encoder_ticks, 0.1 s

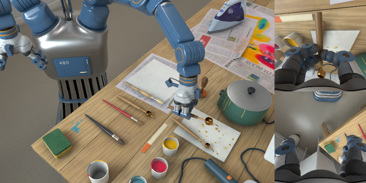R joints -15 30 2 89 -22 68 -63, 495 -97 228, 0 0 -100, 0 100 0, 115, tips 0 -72 116, 15 70 117, -15 70 117. L joints 31 60 23 39 -37 61 -60, 657 455 90, 29 3 -96, -67 72 -18, 2, tips 0 12 105, 15 -12 109, -15 -12 109. Torso joints 86. Camera 1169 216 747, -69 8 -72, 12 99 0
1880,2394,2075,3061,1798,2824,1326,115,0,-72,116,15,70,117,-15,70,117,2398,2736,2308,2492,1627,2741,1365,2,0,12,105,15,-12,109,-15,-12,109,86

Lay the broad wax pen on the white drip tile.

1880,2394,2075,3061,1798,2824,1326,115,0,-72,116,15,70,117,-15,70,117,2423,2789,2315,2402,1634,2745,1296,0,0,2,96,15,-1,101,-15,-2,101,86
